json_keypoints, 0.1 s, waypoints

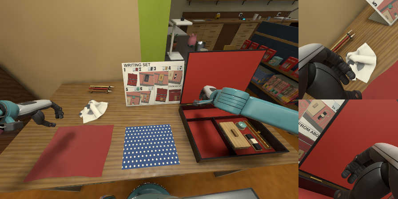R 477 -319 984, 24 -10 -96, 89 -36 26, 25, tips 15 27 124, 21 67 125, 4 67 125. L 415 359 1006, 1 0 -100, -99 13 -1, 23, tips 15 -28 124, 21 -66 125, 4 -66 125. Base. Head -6 46. Camera 147 -9 1366, 69 -7 -72, -10 -100 0
{"right": {"points": [448.0, -307.4, 1100.0, 457.0, -310.7, 978.2, 497.5, -327.3, 990.2], "thumb": [15.3, 26.8, 124.4], "index": [21.2, 66.9, 125.2], "middle": [3.9, 67.3, 125.4]}, "left": {"points": [413.8, 358.9, 1125.6, 393.5, 361.8, 1005.4, 436.1, 356.3, 1005.7], "thumb": [14.6, -27.7, 124.1], "index": [21.5, -65.6, 125.0], "middle": [3.9, -65.7, 125.3]}, "base": [0.0, 0.0, 0.000], "head": [-0.100, 0.800]}

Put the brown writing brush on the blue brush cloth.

{"right": {"points": [448.6, -306.9, 1100.2, 456.7, -310.2, 978.4, 497.7, -326.6, 990.1], "thumb": [15.4, 26.5, 124.4], "index": [21.1, 67.1, 125.2], "middle": [3.9, 67.7, 125.2]}, "left": {"points": [415.0, 358.4, 1125.7, 395.0, 361.2, 1005.6, 436.8, 355.8, 1005.9], "thumb": [14.4, -27.7, 124.3], "index": [21.5, -65.7, 124.9], "middle": [3.1, -65.8, 124.7]}, "base": [49.8, 152.6, 0.128], "head": [-0.097, 0.799]}
